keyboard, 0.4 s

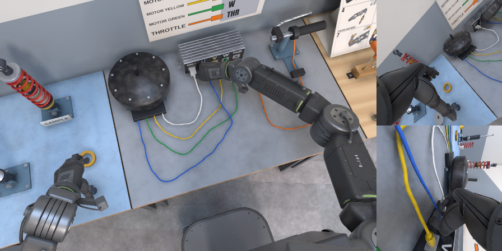R 35 872 525, -21 71 67, -95 0 -30, 0, tips 21 32 87, 16 47 91, 5 37 55, -8 34 50, -18 34 45. L -271 675 103, 0 100 0, 28 0 -96, 81, tips 13 10 103, 18 -89 104, 3 -90 105, -11 -90 102, -24 -88 86. Base. Camera 1678, -3 94 34, 100 3 0

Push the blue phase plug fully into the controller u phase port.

R> a1 w3 thumb 0 -1 0 index 0 1 1 middle 0 1 -2 ring 0 1 -1 little 0 1 -1
